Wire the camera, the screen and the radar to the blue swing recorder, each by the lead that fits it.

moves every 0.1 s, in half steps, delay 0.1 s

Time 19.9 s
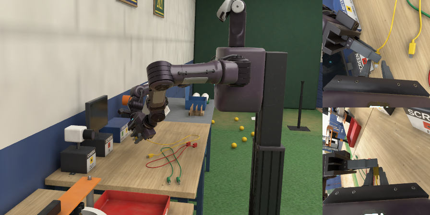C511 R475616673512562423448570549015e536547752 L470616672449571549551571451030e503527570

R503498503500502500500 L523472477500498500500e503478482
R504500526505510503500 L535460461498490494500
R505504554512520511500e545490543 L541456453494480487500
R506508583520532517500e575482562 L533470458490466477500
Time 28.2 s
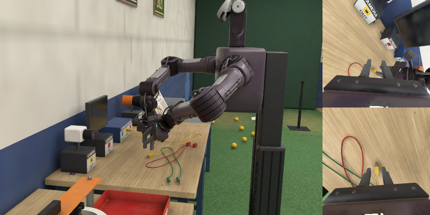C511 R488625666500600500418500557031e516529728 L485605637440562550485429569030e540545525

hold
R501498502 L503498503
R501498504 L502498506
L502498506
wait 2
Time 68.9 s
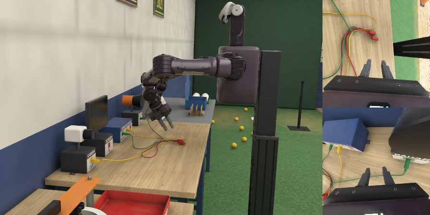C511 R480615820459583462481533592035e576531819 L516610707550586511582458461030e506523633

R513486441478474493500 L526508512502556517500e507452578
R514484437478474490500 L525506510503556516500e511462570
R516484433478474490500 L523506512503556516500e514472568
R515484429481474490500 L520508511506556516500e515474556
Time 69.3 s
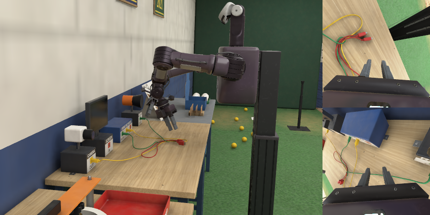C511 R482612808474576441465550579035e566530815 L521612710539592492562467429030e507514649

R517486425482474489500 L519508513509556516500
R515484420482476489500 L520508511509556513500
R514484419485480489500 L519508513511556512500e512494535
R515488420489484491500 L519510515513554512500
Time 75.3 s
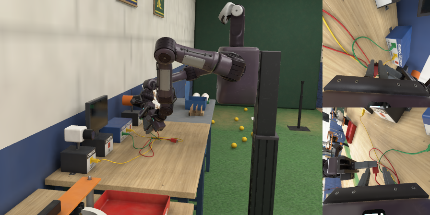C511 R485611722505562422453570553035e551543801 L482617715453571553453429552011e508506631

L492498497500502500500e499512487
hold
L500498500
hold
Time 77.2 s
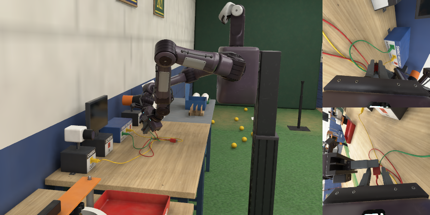C511 R485616716505562422453571553023e549546798 L480616715453571553453429553011e508508627

R503498497
L502498499500500500519
hold
hold
hold
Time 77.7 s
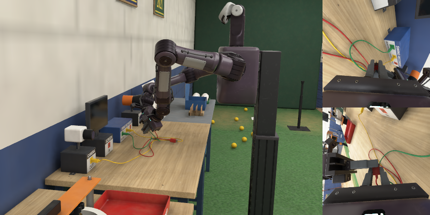C511 R485616716505562422453571553020e549546798 L480616715454571553453429553015e508508626

L502500499
hold
L503496497
L511484488e504502478
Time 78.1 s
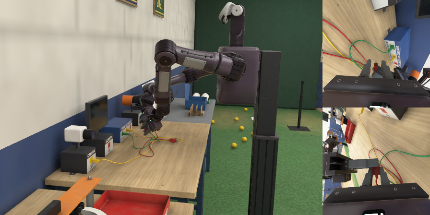C511 R485616716505562422453571553020e549546798 L480616715454571553453429553030e508508627

R503498503501502502500 L520472480e509504452
R501500520507510505500 L521472476e511510448
R500502540512518511500 L520474480e512512450
R499508559520528514500 L518476484e511514458
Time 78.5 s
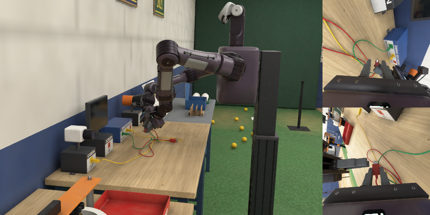C511 R485616719500565424454567558020e551546800 L483611710454571553453429553030e510509618

R496510572527538516500 L517476483500500500506e514510456
R493508575531542518500 L517476483e514504464
R495510573533542516500 L517476483
R495510576533540514500 L515476481
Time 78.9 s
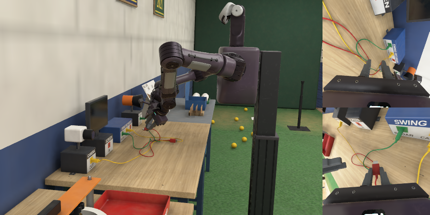C511 R484619736468579447470545584020e567544813 L487605707454571554453429553030e514510607

R495510579535540509500e520486514 L515478481
R494510582536542505500e507486508 L517478483e515500471
R493512586537542503500e496492501 L515476481e518510463
R491514593535540501500e488498495 L517476480e518506469
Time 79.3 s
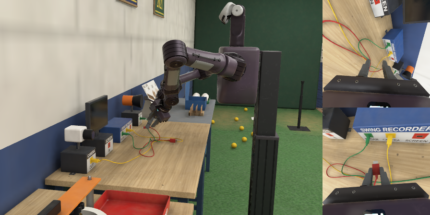C511 R482621752454586477493522597020e570542815 L490601703454571554453429553036e516508602

R488516598534538499500e481500490 L515478481
R480520592526528499500 L514480485
R472520575514514498500 L514482488
R474518546 L511486491
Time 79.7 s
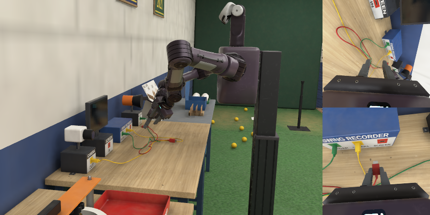C511 R477626775453588508518500598020e568542814 L493596699454571554453429553036e521508595

R480512520 L508492493
R490506506 L505496496
hold
L502498499
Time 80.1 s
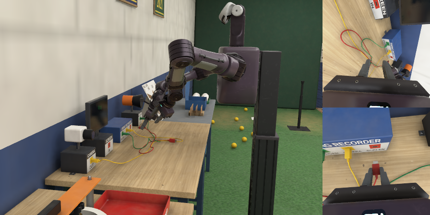C511 R474628778453588509518500598020e566542813 L494595699454571553453429553036e522507594

hold
hold
hold
hold
R474498507500502500500
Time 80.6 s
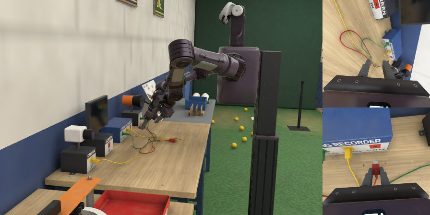C511 R474628777453588508518500598020e567542813 L494595699454571553453429553036e522507594

R448498513
R451496511
R467496505
R479496503
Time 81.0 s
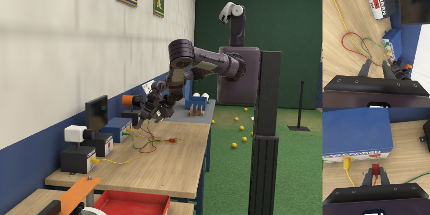C511 R465628780454588509519500598020e561543809 L494595699454571553453429553036e522507594

R484498503
R483498504
R477500504
R480500504
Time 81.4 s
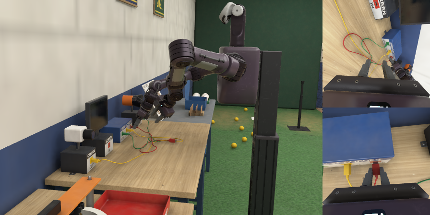C511 R462628780454588508518500598020e559544808 L494595698454571554453429553036e522507594

hold
hold
R473498505e482494489
R466498506
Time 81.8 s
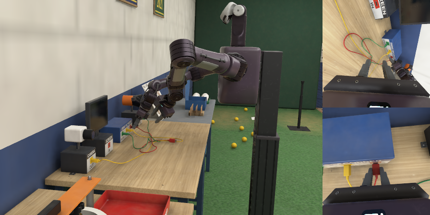C511 R462627780454589508518500598020e558544807 L494595698454571554453429553036e522507594

R470498505
R471500507
hold
hold
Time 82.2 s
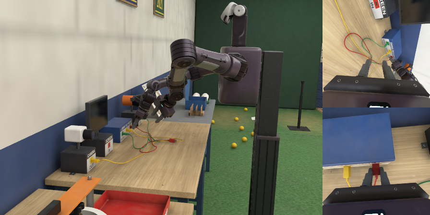C511 R461628781456589508518500598020e555543805 L495594698453570554454429553036e522507594

R487500503
R500498500
R504498499
hold
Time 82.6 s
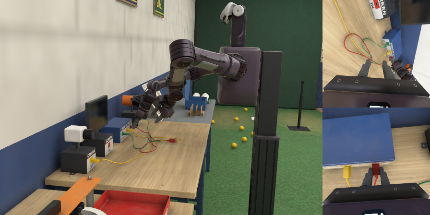C511 R461628781454589509518500598020e557543807 L494595698454571553453429553036e522508594

R503498497
hold
hold
hold
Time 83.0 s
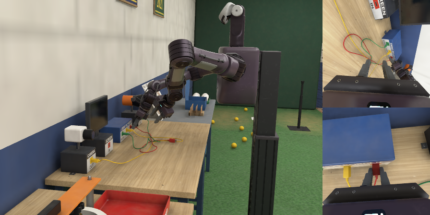C511 R461628781453588509518500598020e558543807 L494595699454571553453429553036e522507594

hold
R502498499500500500516
hold
hold
hold
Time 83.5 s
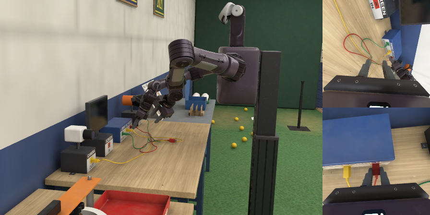C511 R461628781453588509518500598020e558543807 L494595698454571553453429553036e522507594

hold
hold
R502496499 L502500496
R509486498 L507508478500496500500e513526475
R513476497 L511516458498490501500e522538462
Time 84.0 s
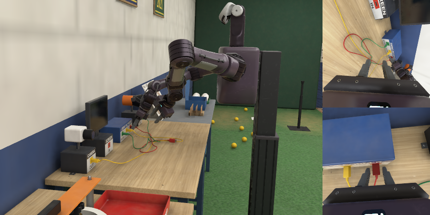C511 R461628781453588509518500598036e558543807 L494595698454571553453429553036e522508594

R510480496 L504516456497470500500e497514500
L498512467495452497500e458490555
R501500502 L491506481495446497500e438484591
L491504487494448500500e436496609
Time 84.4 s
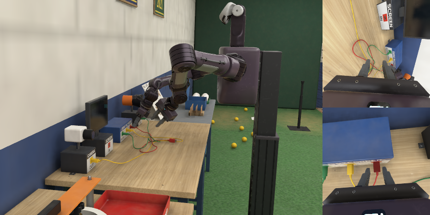C511 R463624780453588509518500598036e559542809 L494599689443573538440432541036e518510599

R510494496 L494502487494450500500e442504619
R525478486 L497500487496450498500e452506627
R537468481 L498498486496448498500e467486632
R544472475500500497500 L500498484496444498500e485460638
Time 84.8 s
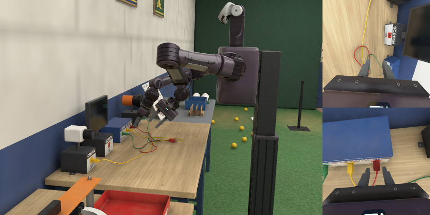C511 R465623779453588509518500598036e561541810 L493600687435575516428433521036e509511618

R549480471500500494494 L498500483495440497500e505438634
R548484466499498493500 L498500483496438495500e520444620
R549486465499496490500 L500500482496438495500e523458594
R551488464498496489500 L503502482498440494500e526468575
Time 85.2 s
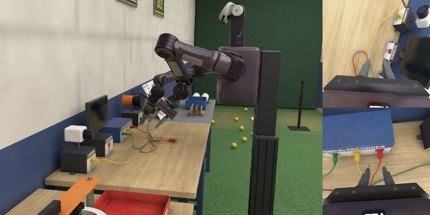C511 R475618773456590508518500598036e563539812 L492600684437576485424436490036e510500646

R551490461498498486500 L503502482498440494500e528470566
R552492460498498486500 L504500483498440494500e527472556
R552492460498496486500 L505500488500442494500e528478553
R552496462498496486500 L506502489502442493500e522490544
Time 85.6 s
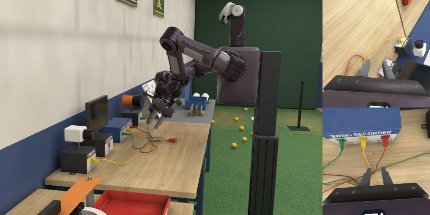C511 R486616765465593506515500599030e563539812 L492601681454578458433438458036e516493661

R552496462497496484500e482488492 L506502489502442493500e507508523
R551498461498496483500e476474491 L506502489502442493500e500514516
R551498461500496484500e474468488 L506502489502440493500e498516513
R552500460500496484500e475468487 L506502492503440495500e491524505
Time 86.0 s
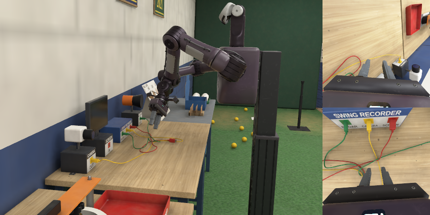C511 R498616756477597503512500599030e558534810 L493601679484581443459442429036e518493667

R554502461498496483500e474468485 L508504493503442495500e491522502
R552504462498496483500e474466483 L508502493505442496500e493518501
R552504462498496486500e473470481 L507502496505442496500e489520494
R552506462498496486500e476486481 L506502498505442496500e489518491
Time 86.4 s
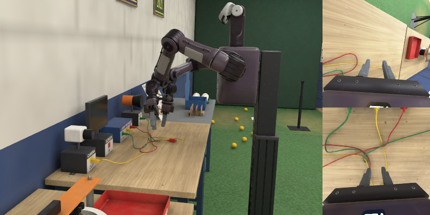C511 R508616749487599501509500600030e554528808 L494602678509582444488445418036e517496667

R551512461498496486500e475490477 L504502499506442498500
R549518462499496487500e475492477 L503502500506442498500e485516473
R544520465501496492500e479504482 L502502499506440498500
R536524471e484516485 L500502500507440499500e479518455
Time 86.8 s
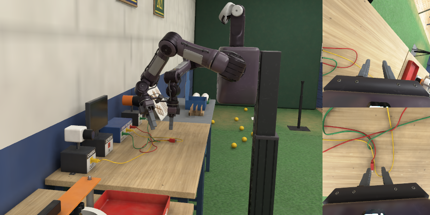C511 R519619741497600500506500600030e549525803 L495602678534584457525448418036e514499662

R525526480500500497500e489520488 L501502502507442499500
R513520491e495514494 L500500503507442499500
R506514495e496508495 L500502503507442499500
R502506499 L495502504507442502500
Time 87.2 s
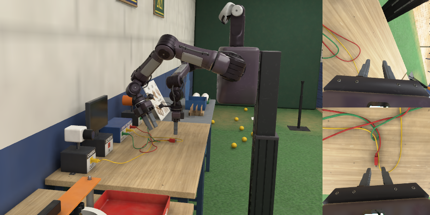C511 R524625737500600500505500600030e547528801 L494603679550585481558451435036e509503649

R502502499 L494502502505442503500
L491502502505440503500
L491502502505440503500
L490502504505442503500
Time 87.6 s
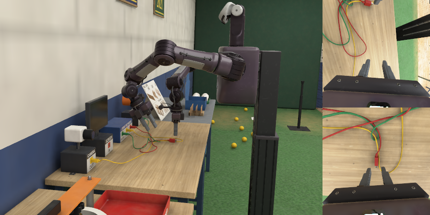C511 R524626737500600500505500600030e547529801 L492604680550586511584455470036e508511622

L487502503507442505500
L484502503505440506500
L480502501505440506500
L476502500504442505500
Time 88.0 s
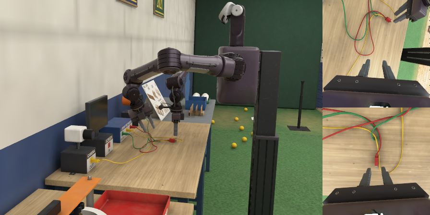C511 R524626737500600500505500600030e547529801 L489605681539587532591458503036e512517607

L470504497502444506500
L459506493502456506500
L451508490501470504500
L457506493501484502500
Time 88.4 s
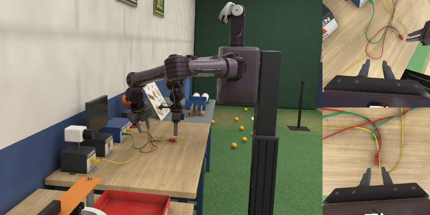C511 R524626737500600500505500600030e547529801 L481606680519587546584461538036e518522596

L470504497500496500500
L486502499
hold
L504498499
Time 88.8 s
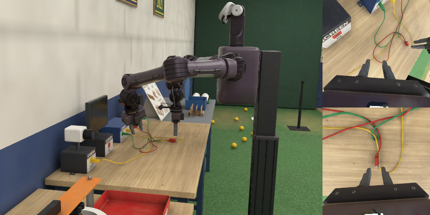C511 R524626737500600500506500600030e547529800 L474607679516587547581462544036e517523597

hold
hold
hold
R503500503 L503498503
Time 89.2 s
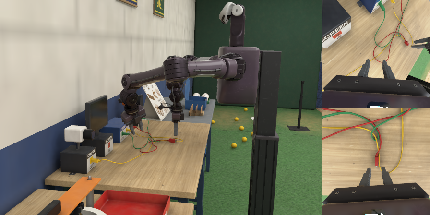C511 R524626737500600501505499600030e547529800 L474607678515587547581462544036e517523597

R503500503 L503498503
hold
hold
R501498502500502500489
R501496502498510501500
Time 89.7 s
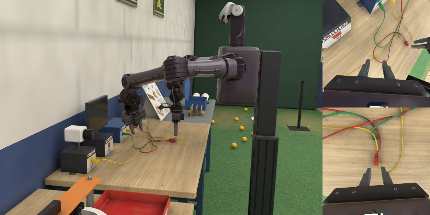C511 R524626737500600500506500600030e547529801 L474607679516587547582462544036e517523597

R500494500498516501500
R500502500
R501514502500504500500
R503524500
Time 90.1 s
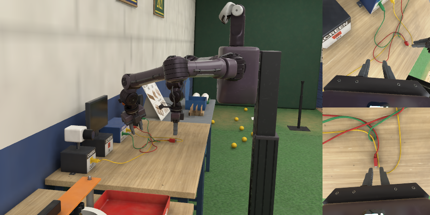C511 R524626737500600500513500599019e547529801 L474607679516587547582462544036e517523597

R503526500
R501530502
R503532500
R500522500
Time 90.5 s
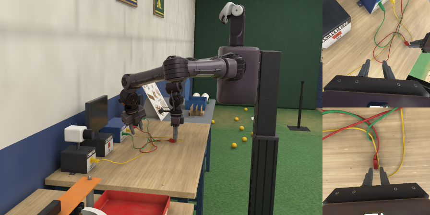C511 R524634737500600500514500599019e547533800 L474607679516587547582462544036e517523597

R500512500500500500481
hold
R503500500
hold
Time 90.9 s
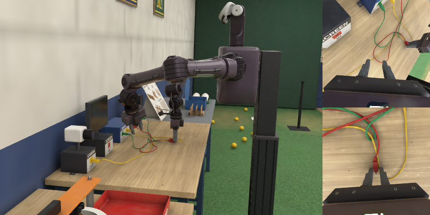C511 R524635737500600500514500599019e547534800 L474607679516587547582462544036e517523597

hold
hold
R503498500500498500500
R502490499500486500500 L502496499503500497500
R497478497501474502500e489480491 L502494499505498496500
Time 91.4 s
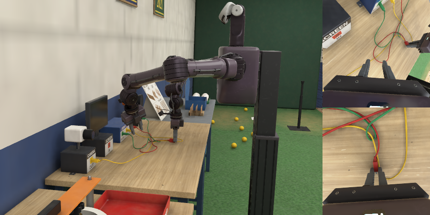C511 R524635737500600500512500599011e547534800 L474607679516587547581461543036e517523597

R485464489511466501500 L502494499508498493500
R474454480520462501500e444454432 L504496499511498491500
R473462478521456503500e444448427 L504498499512498489500e498502504
R477476483520450504500e458464436 L504498502511496491500
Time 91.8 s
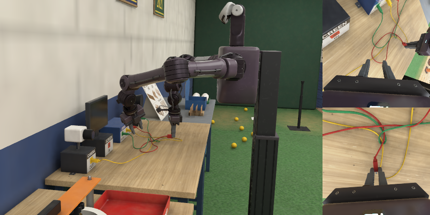C511 R520627734498600509485490598011e540528793 L474606679520582553578454542036e518524597

R480486486519448507500e466462437 L505498506511496491500
R480486489518448508500e470458436 L507498508511498491500
R478486487516448510500e478468445 L508498506511498491500
R476488484515448511500e485480455 L507498508511498491500
